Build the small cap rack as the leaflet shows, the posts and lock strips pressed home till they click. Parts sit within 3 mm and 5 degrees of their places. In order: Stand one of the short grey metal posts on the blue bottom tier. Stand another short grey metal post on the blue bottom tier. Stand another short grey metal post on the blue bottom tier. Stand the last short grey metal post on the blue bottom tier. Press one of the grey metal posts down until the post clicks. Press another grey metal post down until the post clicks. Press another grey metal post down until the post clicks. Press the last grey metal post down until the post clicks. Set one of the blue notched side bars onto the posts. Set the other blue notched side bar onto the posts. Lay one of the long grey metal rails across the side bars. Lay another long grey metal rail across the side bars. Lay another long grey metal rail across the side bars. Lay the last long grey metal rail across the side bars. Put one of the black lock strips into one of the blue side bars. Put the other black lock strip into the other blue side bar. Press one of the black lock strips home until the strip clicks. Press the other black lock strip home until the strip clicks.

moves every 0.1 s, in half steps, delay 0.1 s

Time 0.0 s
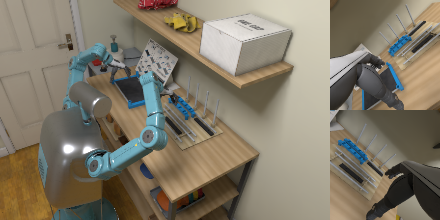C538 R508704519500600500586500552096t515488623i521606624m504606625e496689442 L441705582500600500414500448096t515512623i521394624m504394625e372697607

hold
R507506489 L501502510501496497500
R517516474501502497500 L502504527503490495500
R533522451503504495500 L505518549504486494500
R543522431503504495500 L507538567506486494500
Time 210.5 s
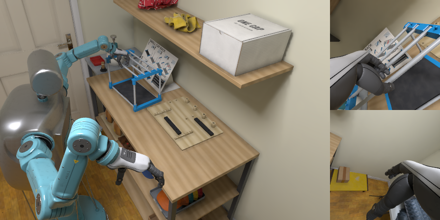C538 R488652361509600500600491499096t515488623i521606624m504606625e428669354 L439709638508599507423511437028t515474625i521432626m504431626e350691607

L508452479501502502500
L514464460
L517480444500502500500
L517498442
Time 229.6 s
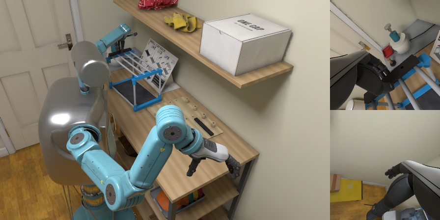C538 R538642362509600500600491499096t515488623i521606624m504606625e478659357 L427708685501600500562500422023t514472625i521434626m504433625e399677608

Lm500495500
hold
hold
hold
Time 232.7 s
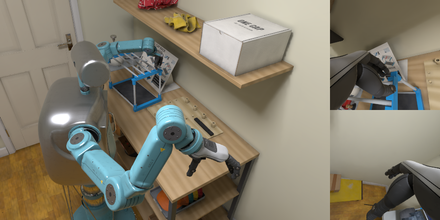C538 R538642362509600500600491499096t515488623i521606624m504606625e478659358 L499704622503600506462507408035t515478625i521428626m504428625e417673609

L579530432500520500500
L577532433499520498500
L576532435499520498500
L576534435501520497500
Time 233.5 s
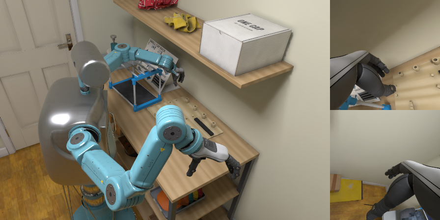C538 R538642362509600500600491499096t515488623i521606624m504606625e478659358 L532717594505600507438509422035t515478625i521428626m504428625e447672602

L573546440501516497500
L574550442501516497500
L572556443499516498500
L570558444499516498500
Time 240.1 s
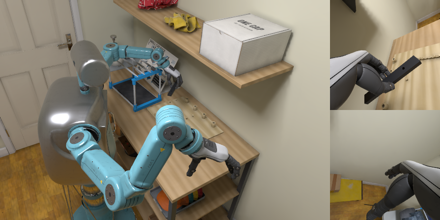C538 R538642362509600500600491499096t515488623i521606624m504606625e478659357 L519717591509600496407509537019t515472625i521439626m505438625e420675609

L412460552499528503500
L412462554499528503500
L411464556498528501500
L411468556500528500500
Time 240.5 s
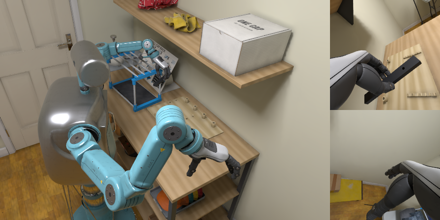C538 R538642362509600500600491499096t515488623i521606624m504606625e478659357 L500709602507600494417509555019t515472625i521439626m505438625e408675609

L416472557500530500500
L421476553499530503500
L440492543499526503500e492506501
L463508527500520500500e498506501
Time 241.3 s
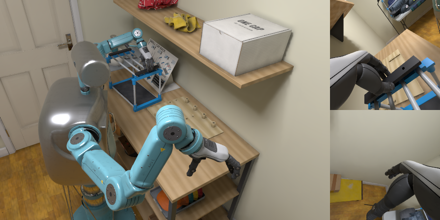C538 R538642362509600500600491499096t515488623i521606624m504606625e478659358 L479705615506600492435510576019t515472625i521439626m505438625e403676609

hold
hold
L502502499
L502504499501502502500
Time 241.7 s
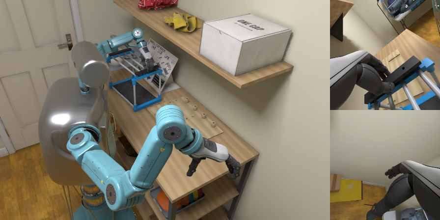C538 R538642362509600500600491499096t515488623i521606624m504606625e478659358 L479705615505600492435509576019t515472625i521439626m505438625e403676609

L503504501503502501500
L504504501
L502502499502502499500
hold
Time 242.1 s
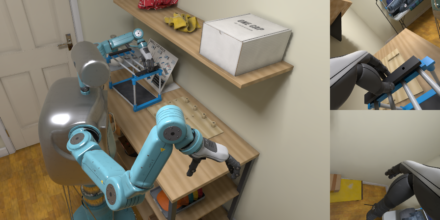C538 R538642362509600500600491499096t515488623i521606624m504606625e478659358 L480706615504600493436508576019t515472625i521439626m505438625e404676609

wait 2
L500502500
L500504500
L500506500
L499508498
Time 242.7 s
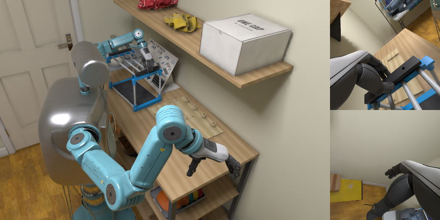C538 R538642362509600500600491499096t515488623i521606624m504606625e478659358 L480706615504600494436508577019t515472625i521439626m505438625e404676609

L499508498
L500506500
hold
Lt503477492i499515495m499505498
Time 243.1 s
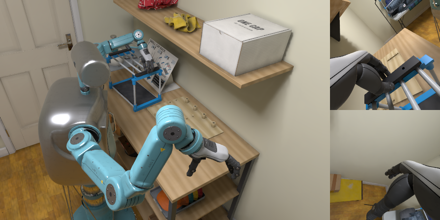C538 R538642362509600500600491499096t515488623i521606624m504606625e478659358 L480708615504600494437508577019t515472625i521439626m505438625e403676609

hold
hold
Lt502489497i500508497m500503499
Lt500501500i500501500m501500500
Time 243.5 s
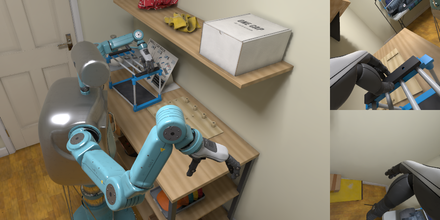C538 R538642362509600500600491499096t515488623i521606624m504606625e478659358 L480708615504600494436508577018t515471625i521438626m503437625e403676609

Lt500501500i500499500m501499500
Lt500501500i500499500m501498500
Lt500501500i500498500m500498500
Lt500502500i500497500m500497500
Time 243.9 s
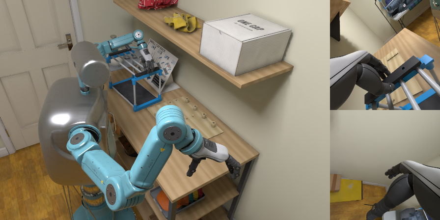C538 R538642362509600500600491499096t515488623i521606624m504606625e478659358 L480708615504600494436508577023t515474625i521437626m504435625e403676609

Lt500507500i500490499m500492500
Lt500506500m500493500
Lt500503499i500494499
hold
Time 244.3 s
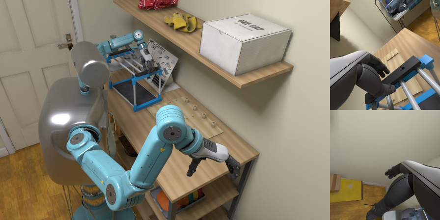C538 R538642362509600500600491499096t515488623i521606624m504606625e478659358 L480708615504600494436508577035t515479625i521429626m504429625e403676609

Lt500499500
hold
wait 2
L500482500
L499464498
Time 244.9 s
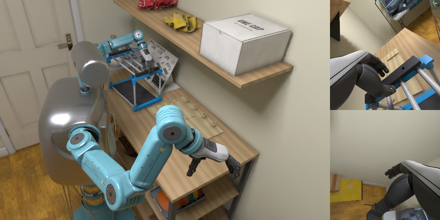C538 R538642362509600500600491499096t515488623i521606624m504606625e478659358 L480707615504600494436508577036t515479625i521427625m504427625e404676609

L498462492495496497500
L496470487492494496500
L494484489493496498500
hold
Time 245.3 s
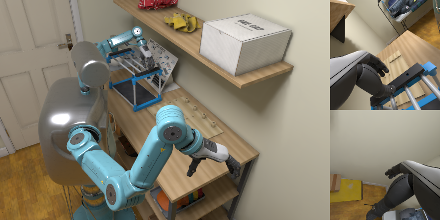C538 R538642362509600500600491499096t515488623i521606624m504606625e478659358 L479701614506599491435511575036t515479625i521427625m504427625e403675609

hold
L500500500
hold
Lt505498500i500496501m500499500
Lt528486498i501480500m500487503
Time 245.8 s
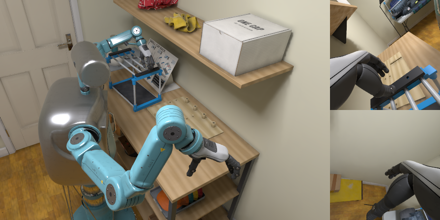C538 R538642362509600500600491499096t515488623i521606624m504606625e478659358 L479700613506599490435512575037t516479625i521426625m504427625e403675609

Lt548464486i502458493m500465502
Lt547446469i504442477m500434487
Lt521437456i504455477m500437477
Lt495449462i503475482m500464482
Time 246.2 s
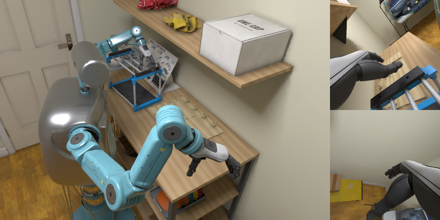C538 R538642362509600500600491499096t515488623i521606624m504606625e478659358 L479700613506599490435512575045t572427597i525369609m504364618e403675609

Lt486470477i501491492m500483486
Lt491490493i499501501m500495495
Lt497506505i494519515m500519512
Lt494521513i490552526m499568519
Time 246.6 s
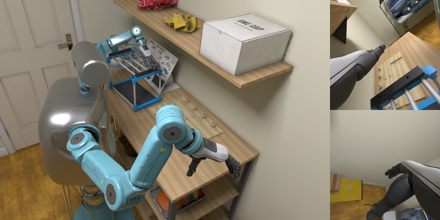C538 R538642362509600500600491499096t515488623i521606624m504606625e478659358 L479700613506599490434512575027t560399575i526362603m504350606e403675609

Lt483535512i492578520m501598487
Lt470543502i497566508m502580458
Lt470538494i501540498m502539456
Lt480523494i501514498
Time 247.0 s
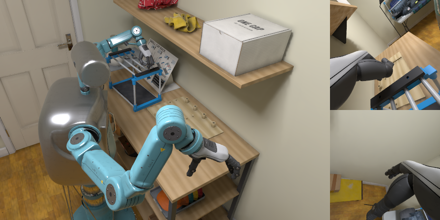C538 R538642362509600500600491499096t515488623i521606624m504606625e478659358 L479700613506599490435512575000t537437587i516440627m505453591e403675609

Lt491510496i500505499
Lt496504498m501500494
L499496503497498497500t498503498i500505499
L497492505490494495500
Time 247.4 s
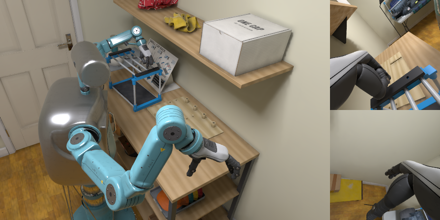C538 R538642362509600500600491499096t515488623i521606624m504606625e478659358 L479700613506599490434512575000t522454581i517449626m506456576e403675609

L497490511482492491500m500500499
L502494518478490490500
L503506522478490490500
L503524516482492491500
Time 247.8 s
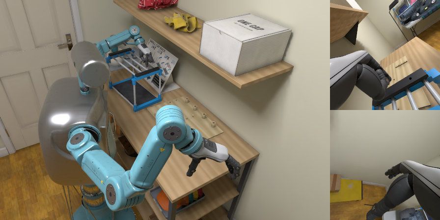C538 R538642362509600500600491499096t515488623i521606624m504606625e478659358 L479699616514596476431527567000t521456580i517454624m506456574e401676609

L501528508489494493500
L499518503495498497500
hold
L500500500
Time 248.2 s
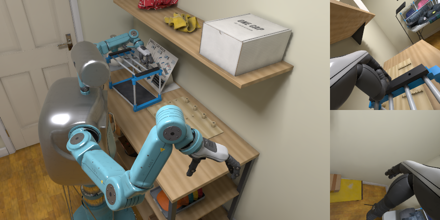C538 R538642362509600500600491499096t515488623i521606624m504606625e478659358 L480703617518594471430533564000t521456580i517454624m506456574e400676609

hold
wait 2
L502506499
L502514499
L500522500
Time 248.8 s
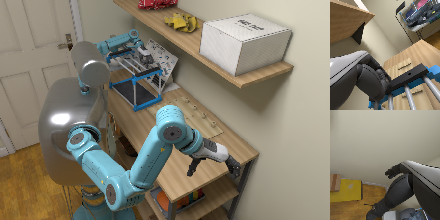C538 R538642362509600500600491499096t515488623i521606624m504606625e478659358 L480704617518594471430533564000t521456580i517454624m506456574e400676609

L500524500
L500524500
L500524500
L501528502i500498501
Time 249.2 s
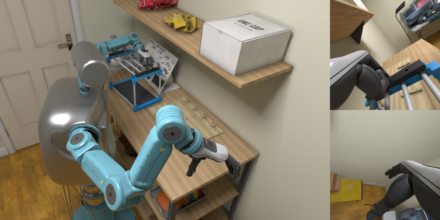C538 R538642362509600500600491499096t515488623i521606624m504606625e478659358 L480707617519594471430534564000t521456580i517454624m506456574e400676608

L501534502
L501538502i500498501
L501544504
L501546504
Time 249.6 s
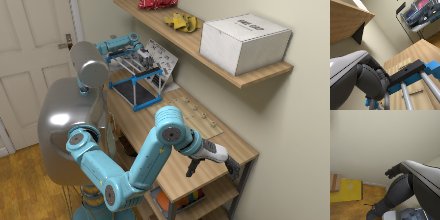C538 R537642362509600500600491499096t515488623i521606624m504606625e478659358 L480707617520593470431535563000t521456580i517452624m506456574e400676608

L503548501i499498501
hold
hold
hold
L503526501i500499500
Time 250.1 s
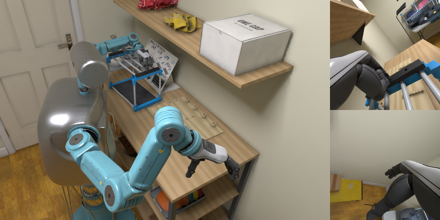C538 R537642362509600500600491499096t515488623i521606624m504606625e478659358 L480707617521593470431536563000t521456580i517452625m506456574e400676608

L501504502502500508500
L502482499502498506500
L498462501501494502500i500501500
Re499500498 L487454511500484500500i500503499e482506495
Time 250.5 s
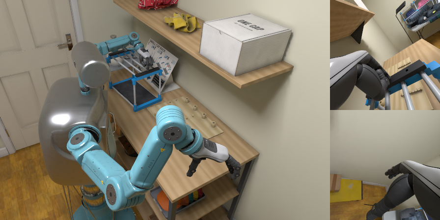C538 R538642363509600500600491499096t515488623i521606624m504606625e478659358 L480705617518594471429533563000t521456580i517451625m506456574e399676608

L475464525500472500500i500502500
L462476544500466500500
L452486558500464500500i500499500
L444488567500462500500
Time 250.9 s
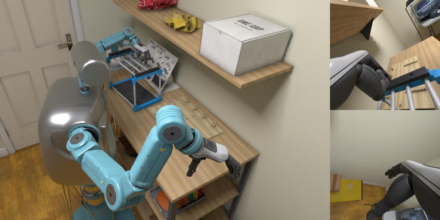C538 R538642362509600500600491499096t515488623i521606624m504606625e478659358 L474698624524594475418533547000t521456580i517453624m506456574e391678606

L438492573500462500500
L433494579500462500500i500498501
L432496581500464500500i500498501
L432498581500464500500
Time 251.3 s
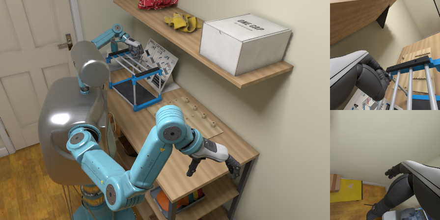C538 R538642362509600500600491499096t515488623i521606624m504606625e478659358 L463696638529594481409533526000t521456580i518454624m506456574e385679604

L432498583501462502500
L432498583503462501500
L432500581502462499500
L434502581500462500500
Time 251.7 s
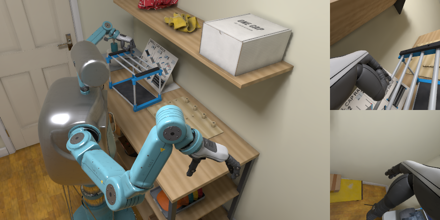C538 R538642362509600500600491499096t515488623i521606624m504606625e478659358 L447695658533594491406533498000t521456580i518452625m506456574e381678603

L436504580501462502500
L441506576501464502500
L443510571502464499500
L452516564502462499500
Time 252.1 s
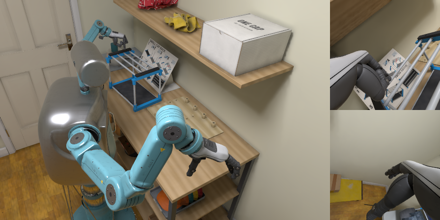C538 R538642362509600500600491499096t515488623i521606624m504606625e478659358 L433696674534594500410533472000t521456580i518452625m506456574e384676604

L457522556501464502500
L470526537501470502500
L485526520503478501500
L494518508502488499500
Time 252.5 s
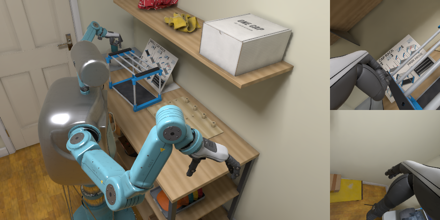C538 R538642362509600500600491499096t515488623i521606624m504606625e478659358 L425701685533594508419533452000t521456580i518452625m506456574e381678603

L499506503500496500500
hold
hold
hold
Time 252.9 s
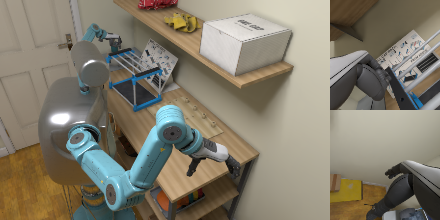C538 R538642362509600500600491499096t515488623i521606624m504606625e478659358 L425702685533594510420533449000t521456580i518452625m506456574e381678602

hold
L502506499
L502514499
L500522500
L499524503
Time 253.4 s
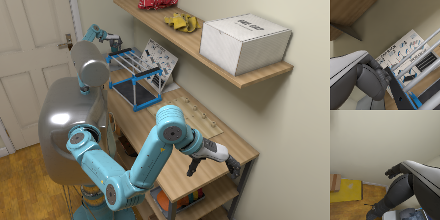C538 R538642362509600500600491499096t515488623i521606624m504606625e478659358 L425705685533594510420533449000t521456580i518452625m506456574e380679602

L499524503
L500522500
L498528501
L499532504i499500500
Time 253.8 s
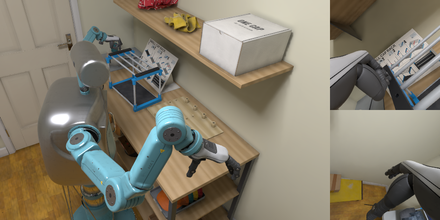C538 R538642362509600500600491499096t515488623i521606624m504606625e478659358 L425707685535593511421535450000t521456580i517451625m506456574e380681602

L500538506
L500540506i500501500
L500542506
L500544506
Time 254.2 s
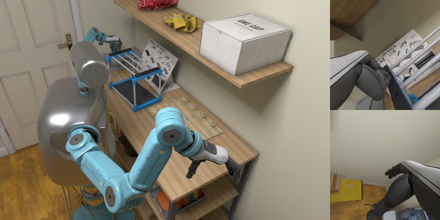C538 R538642361509600501600491499096t515488623i521606624m504606625e478659358 L425707685536593511422536450000t521456580i517452625m506456574e380681602

hold
hold
L503508510498500501500
Li500502499
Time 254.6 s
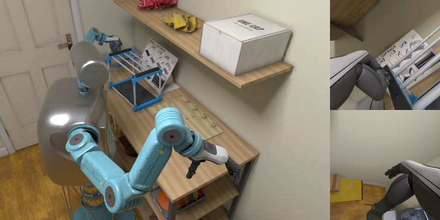C538 R538642361509600500600491498096t515488623i521606624m504606625e478659357 L425707685536593511421536450000t521456580i517451625m506456574e380681602

hold
Li500501500
hold
R501500504 L499506504
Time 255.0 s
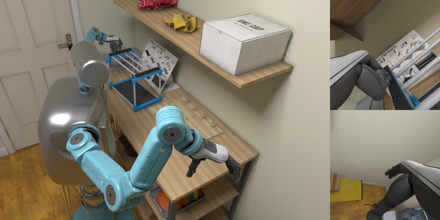C538 R538642362509600500600491498096t515488623i521606624m504606625e478659358 L426707686536593511422537450000t521456580i517454624m506456574e380681602

Li500499500
L498502501i499498501
L497496499
L496478499i499497501
